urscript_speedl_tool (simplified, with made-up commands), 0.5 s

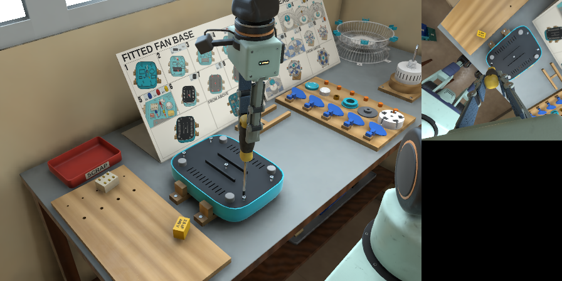R 67 435 637, 0 100 1, -29 -1 96, 31. Base. Camera 1469, -1 59 81, 100 1 0

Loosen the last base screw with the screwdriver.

speedl(in_tool([0.003, -0.004, -0.001, 0.00, -0.01, 2.17]), a=5)
rq_move(215)
set_base([0.000, 0.000, 0.000])
